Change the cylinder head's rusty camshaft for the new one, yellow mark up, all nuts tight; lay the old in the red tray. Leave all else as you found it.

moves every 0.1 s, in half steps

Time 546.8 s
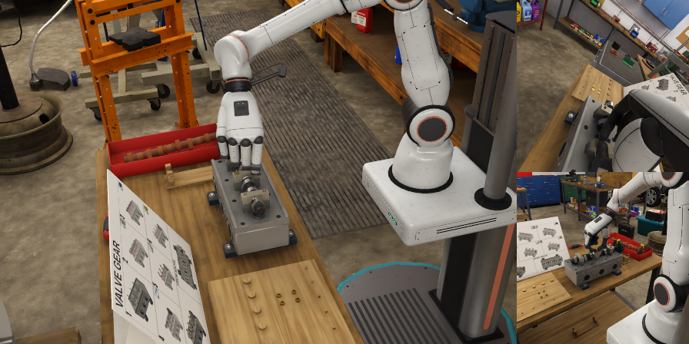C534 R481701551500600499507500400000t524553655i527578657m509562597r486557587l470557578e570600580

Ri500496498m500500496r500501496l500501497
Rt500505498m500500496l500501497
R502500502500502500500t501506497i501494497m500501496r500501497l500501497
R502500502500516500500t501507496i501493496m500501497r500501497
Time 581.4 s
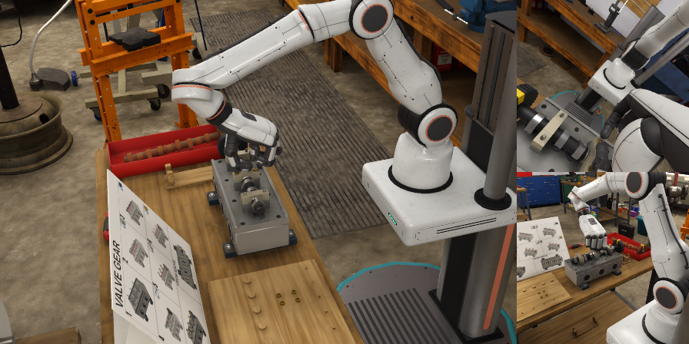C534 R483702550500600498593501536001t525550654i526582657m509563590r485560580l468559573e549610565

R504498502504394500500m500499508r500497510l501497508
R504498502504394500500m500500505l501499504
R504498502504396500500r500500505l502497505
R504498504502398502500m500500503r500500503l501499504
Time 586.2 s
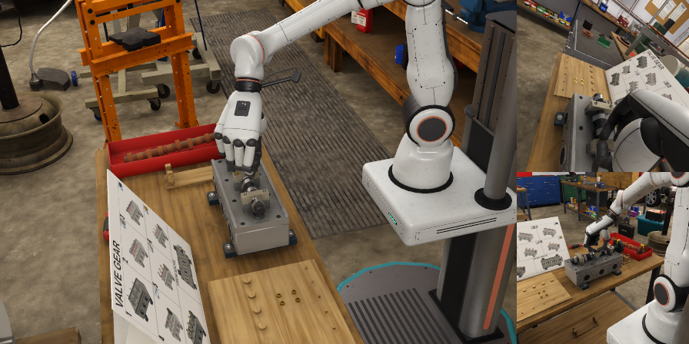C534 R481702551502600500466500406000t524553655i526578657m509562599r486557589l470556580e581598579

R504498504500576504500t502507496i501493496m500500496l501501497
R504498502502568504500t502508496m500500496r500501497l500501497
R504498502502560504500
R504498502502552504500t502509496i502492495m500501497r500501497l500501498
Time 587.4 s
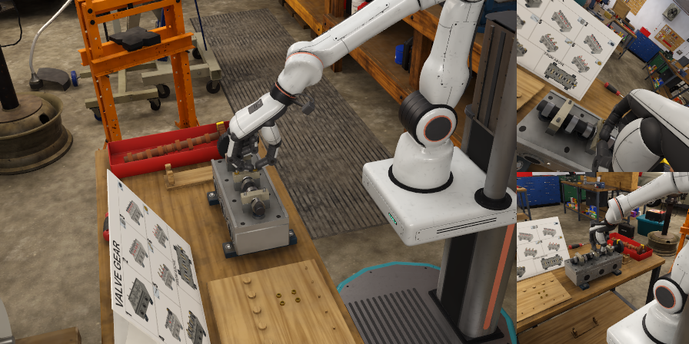C534 R482702552500600499401500489000t524554655i527579658m510564590r485561580l468559572e607598582

R502498500502536500500
R502498500502540500500
R502498500502546500500
R502498500502554500500
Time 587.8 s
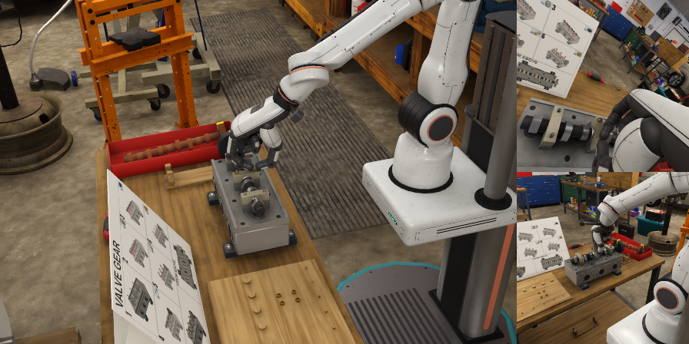C534 R483702552500600499402501520000t524555655i527579658m510564589r485561580l468559572e605598583

R504498500502562500500
R504498498502572500500
R504500498502582500500
R504500496502590498500
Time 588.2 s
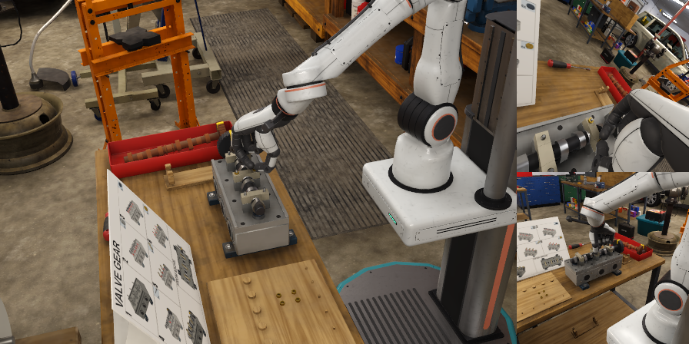C534 R483702552499600499427500568000t524555655i527579658m510564589r485561580l468559572e594597579

R504500496502594498500
R504500496500598498500
R502502496500602498500
R502500496500606496500
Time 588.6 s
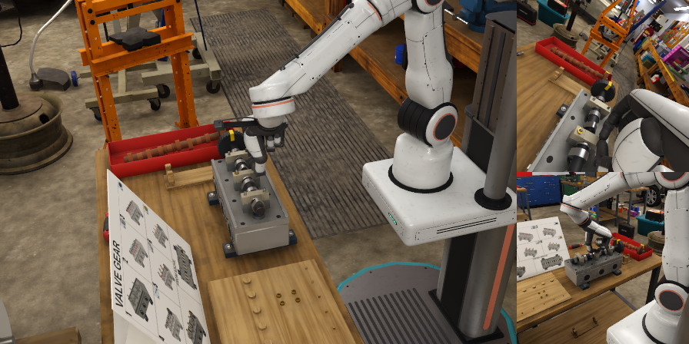C534 R484702551499600499494501600000t525555655i527579658m510564589r485561580l468559572e574599568

R500500496500606496500
R500500496500606498500
R500500498500606498500
R498500498498608498500
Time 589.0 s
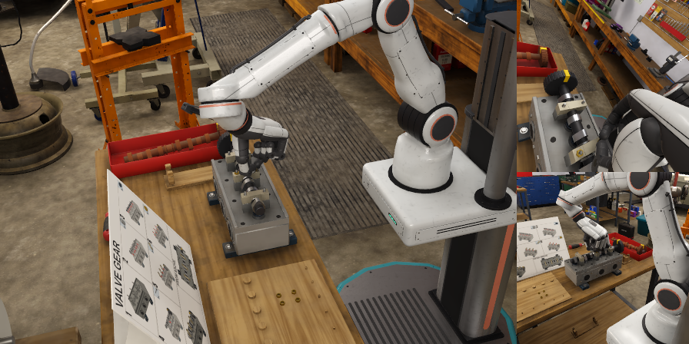C534 R484702550499600500568500573000t525554655i527578658m510564589r485561580l468559572e555607562

R498500498498606498500
R498500500498606500500
R498500500498606500500
R500500502496604500500
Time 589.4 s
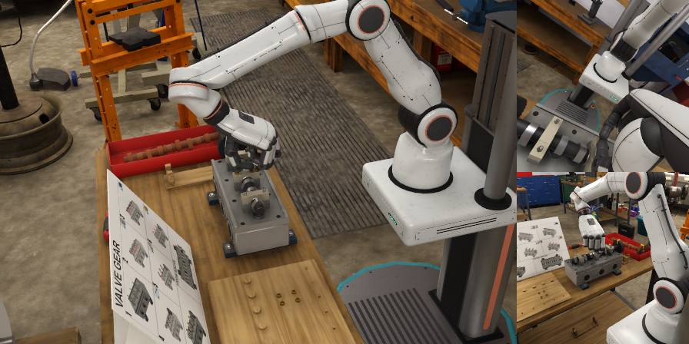C534 R483702550500600501600500501000t525554655i527578658m510564589r485561580l468559572e546611567

R500500502496596500500t503510494
R502500502496558502500
R502500502496520502500
hold
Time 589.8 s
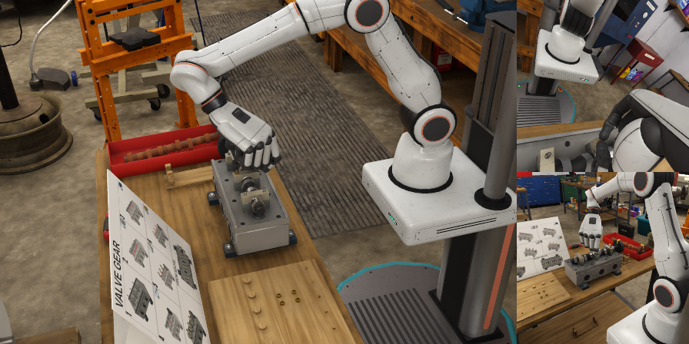C534 R482702550500600500590500456000t525554655i527578657m510564589r485561580l468559572e548609573

hold
R502500502500490502500t502508496i501492495
R502498502500476500500t500503499i500497499
R504498502500444500500t500499500i500501500
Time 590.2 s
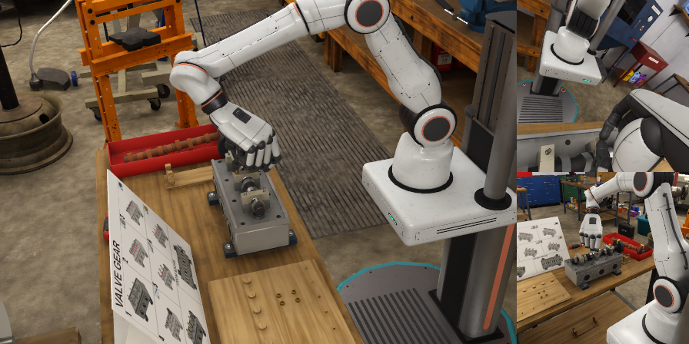C534 R482702550500600499593500464000t525554655i526578657m510564589r485561580l468559572e547610572

R504496500500414500500t500498500
R504496500500398500500t500497500i500503500
R506498500502394500500t500497500i500503500
R506500502504394500500t500497500i500505500m500499502r500499501l500499501
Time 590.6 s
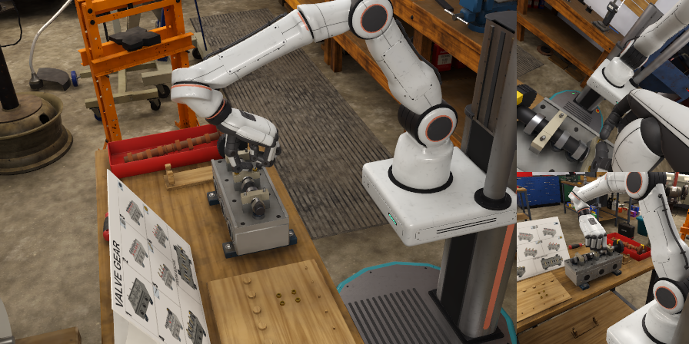C534 R483702550499600498594501534000t525551655i526581657m510564589r485561580l468559572e549610565

R504498502504392500500t500499500i499503500m500499507r501497504l501498505
R504498502504390500500m499499508r501495507l501498504
R504498502502394500500i499500499m499500509r500498509l502498508
R504498502502392500500m500500503r500499507l501499505
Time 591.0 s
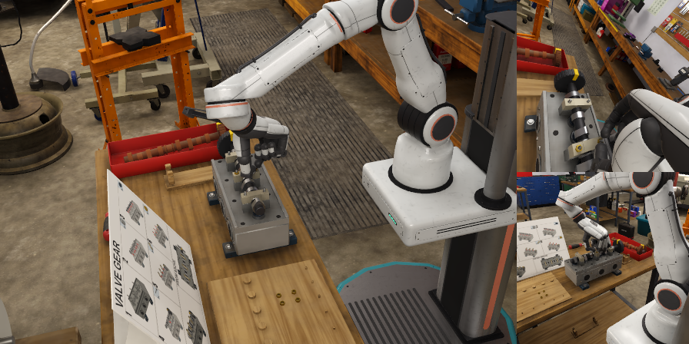C534 R484702550501600498539501592002t525550655i526584657m509563598r486557587l469557577e562604563

R502496504502394502500m500500503r500500503l501500505
R502496504500396502500m500500503r500500503l500500502
R502496504500396502500t500500499r500500503l500500503
R500496504500400504500m500500503
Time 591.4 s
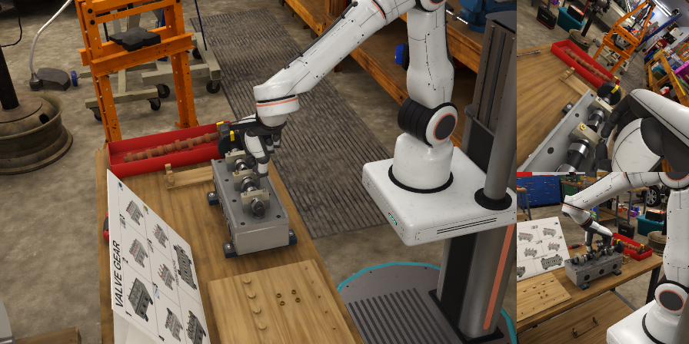C534 R484702551502600499470501595002t525550655i525584657m509563601r486557591l469556582e582598572

R500496504498406504500m500500503r500500502
R500496504498410502500l501499501
R498496504498414502500m500500502
R498498502498426504500m500500502
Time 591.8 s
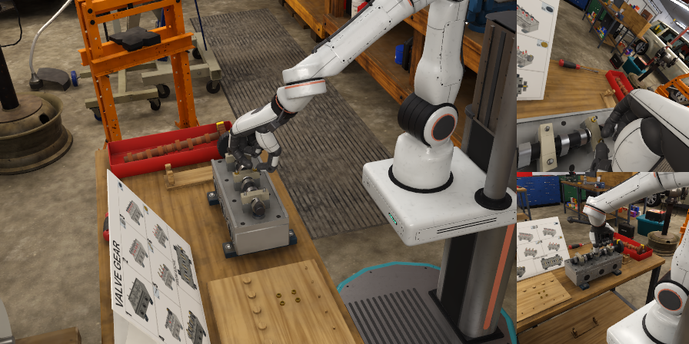C534 R483702552502600501411502545002t525550654i525584657m509562604r486557594l470555585e599597582

R500500502498436504500
R502498502498452504500
R500496502496478504500
hold
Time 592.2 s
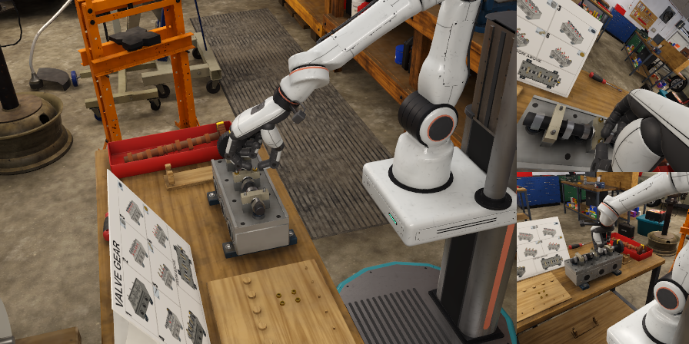C534 R483702552500600500401500512002t525550654i525584656m509562605r486557594l470555585e606598583

hold
R500500502500500500500
hold
R500500500500502500500t500504500i501495500
R500498500500504500500
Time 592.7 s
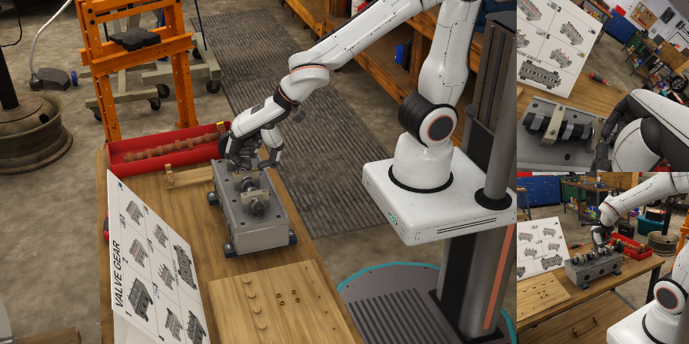C534 R483702552500600500401500512001t525550654i525584656m509562605r486557594l470555585e606598583

R500498500500508500500t500504500
R500498502500514500500t500503500i500495500
R502500502500524500500t500503500i500495500
R502500500500536500500t500499500i499500500
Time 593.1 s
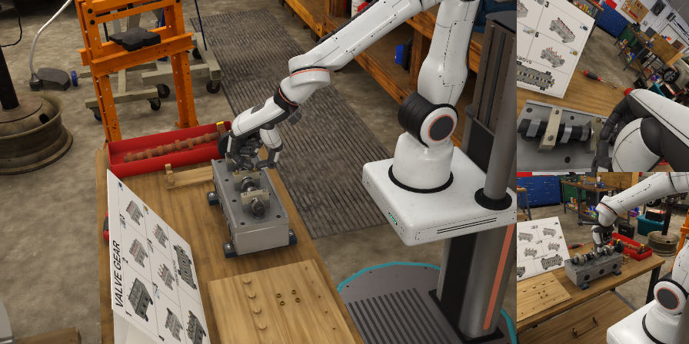C534 R483702552500600500403500524000t524554655i526579658m509562605r486557594l470555585e605598583

R502500500500552500500t501504497i501495496m500500498r500500498l500501498
R504500498500570500500t501510494i502489492m500499495r500500496l501500496
R504500498502582498500t502515492i503485490r500500496l501501496
R504502496502588498500m500500495r500500496l501501496
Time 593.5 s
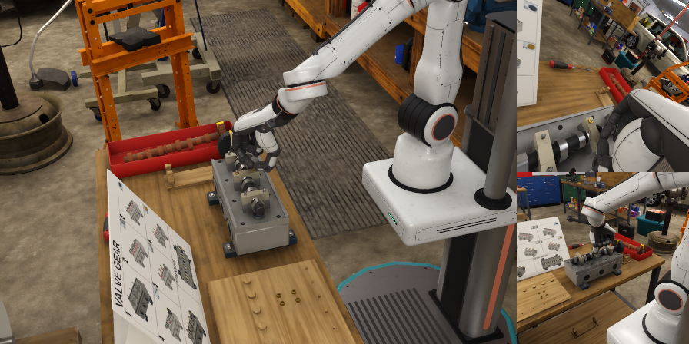C534 R483702552500600499426501567000t524556653i526579657m509562601r486557590l470556581e595597580

R504502496502588498500i503484491m500500495r500500496l501501496
R504502496502584498500r500500496
R502504496500556496500t503514493m500500496r500501496l500501497
Rm500500496r500501496l500501497
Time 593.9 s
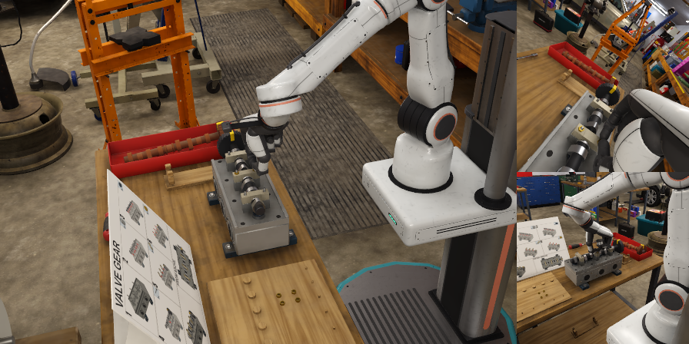C534 R484702552499600499474500597000t523556653i526578656m509562596r486557586l470557577e579598571

Rm500500496r500501496l500501497
R502498500500500500500t504514493m500500496r499501496l500501497
Rm500501496
R502500500r499502498l500501498
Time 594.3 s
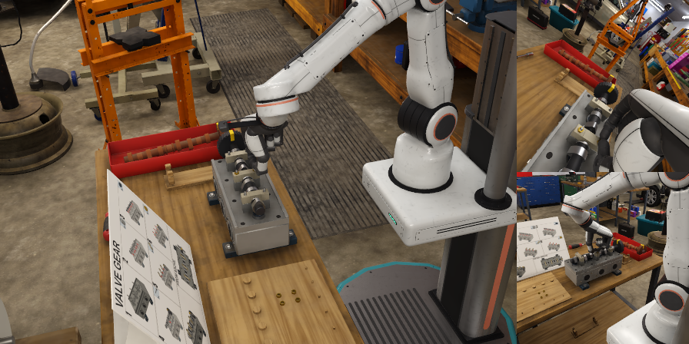C534 R484702552499600499476500597000t523557654i526578657m510562591r486558581l469558573e579598570

Rm500502498l500501499
Rr500502499
R500500500t504513493i503486492
Rt502506497i501493497
R500498500t499500500i499500500m500499501r500499500
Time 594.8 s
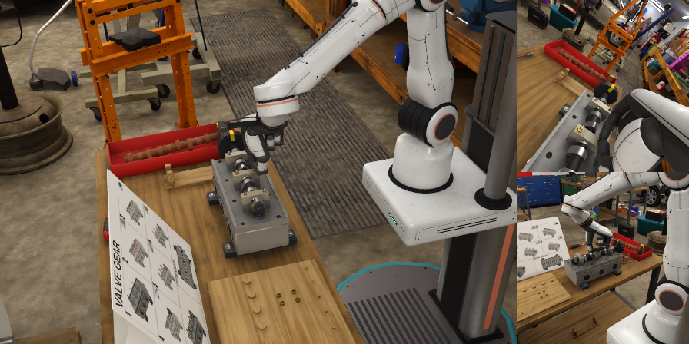C534 R484702552499600499476500597000t524557654i527578657m510564589r486560580l469559572e579598570

Rt499499500i499501500l500499500
R500496500t500498500i500502500
R502490502t500497500i500503500
R502482502500500498500t501495501i500505500m500499504r500499503l500499502
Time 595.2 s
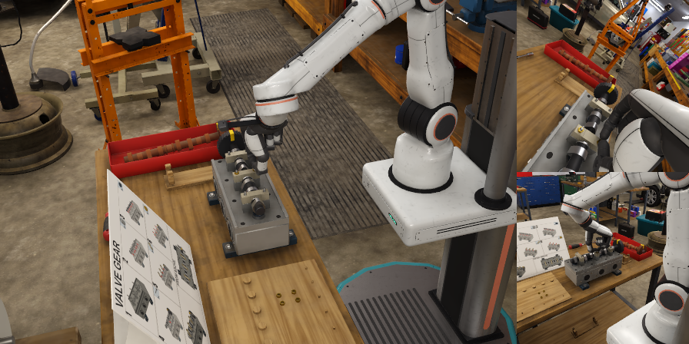C534 R484701551500600499476501597000t523555654i526579657m510563590r486559580l468559572e579598570

R498470500500490498500t501495501m500499508r500499506l501497504
R492458500500474498500m499500508r500499505l501498507
R488464500500452500500t501498500m499500509r500499508l501499504
R482486500500430500500m499500508l501500502
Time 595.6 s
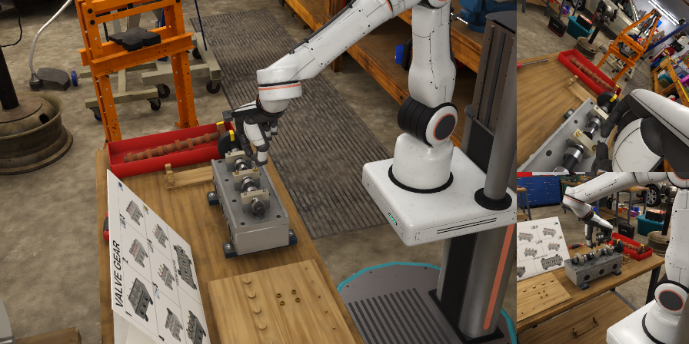C534 R482694551501600500457501590001t524550655i526584657m509562599r486557586l469556579e585597574

R480500498500420500500m500500503r500500506l501500502
R478502496498418502500m500500503r500500503
R480500496498422502500m500500502r500500503l500500502
R482500498498426502500l500500502
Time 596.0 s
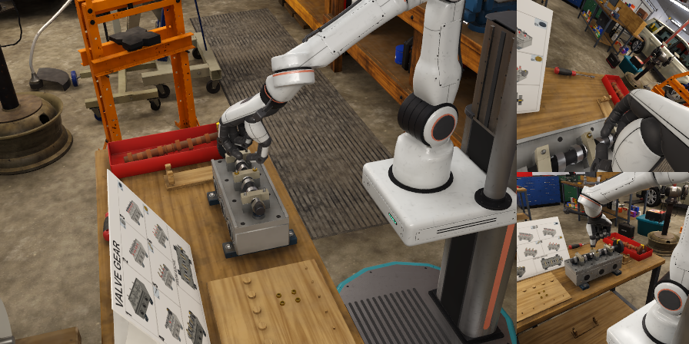C534 R477694550502600501413502550002t524550654i526584657m509562604r486557592l470556581e595597580

R482500498496432504500l500500502
R484500498496442504500l500500503
R486502498496450502500
R488508498496454502500l501500502
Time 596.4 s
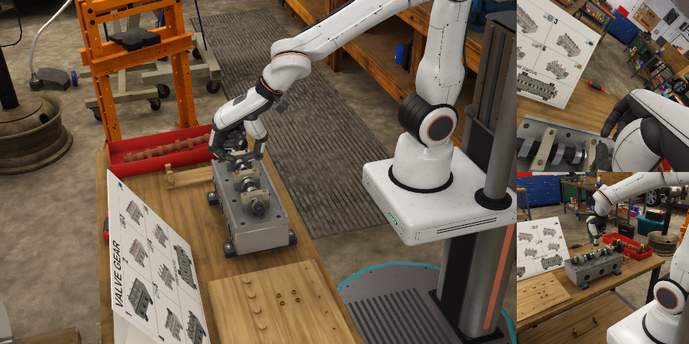C534 R473695549502600501400502505002t524550654i526584657m509562605r486557594l469556584e599597581

R488512498498460502500
R492522500498472502500
R494532500498482502500
R498530502498492502500
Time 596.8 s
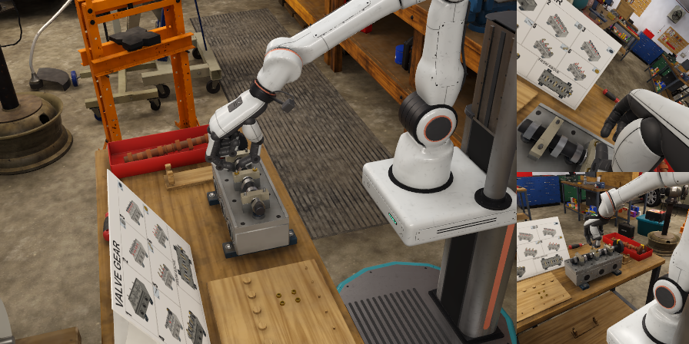C534 R471699549501600501402501482002t524550654i526584657m509562605r486557594l470556584e596597579

R500522500
hold
hold
R502498502
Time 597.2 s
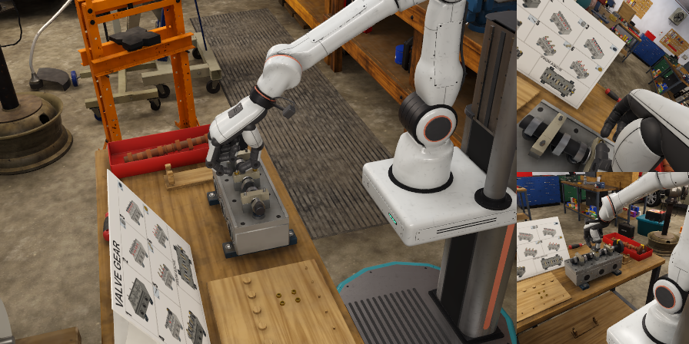C534 R471702549500600501402500481002t524550654i526584657m509562605r486557594l470556584e595597579

hold
hold
hold
R500500500
R498500502
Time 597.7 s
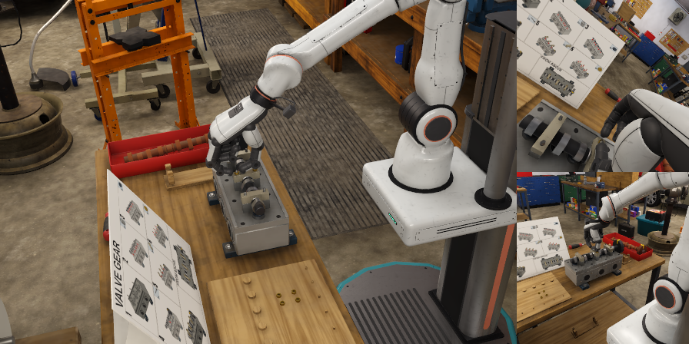C534 R471702549500600501402500481002t524550654i526584657m509562605r486557594l470556584e595597579

hold
hold
hold
R502500500498502500500t500505500i500495499
R502500500498506500500
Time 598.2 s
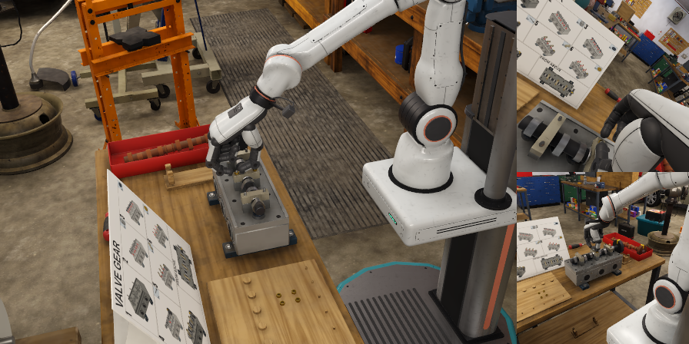C534 R471702549500600500402500482000t524552654i526582657m509562605r486557594l470556584e595597579

R500498502500512500500i500495500
R500498502500518500500t500499500i500495500
R500498500500528500500i500495500
R500498500502536500500i500495500
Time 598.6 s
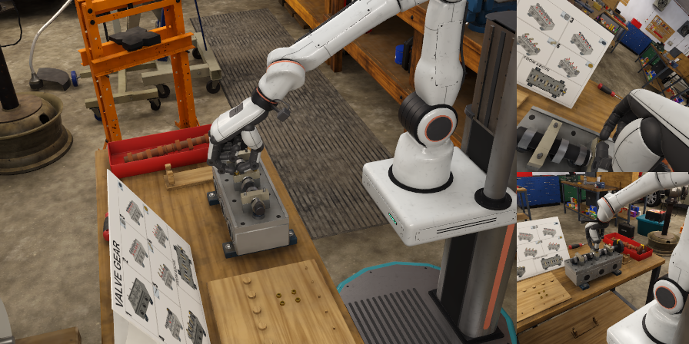C534 R471702549501600499400501500000t524552655i526578657m509561605r486557594l470556584e595597579

R500498500502542500500t501503499i501498498
R502500500502548500500t501505498i501498497m500500498r500501498l500500498
R504500500502554500500t501506498i501497498m500500496r500501497l500500497
R504500500502566500500t501506498r500500496l500500496
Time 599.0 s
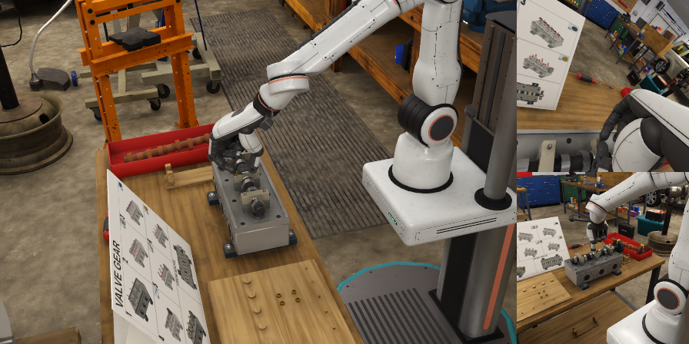C534 R471702549501600499407501538000t524553655i527578657m509562602r486557591l470556582e592597579

R504500498502576500500i500495498m500500496r499501496
R504502496502580500500t501506498i501494497m500500497l500501498
R502502496502582498500t501506497i501493496m500500497r499501497l500501498
R502502496502582498500t502507497i502492496
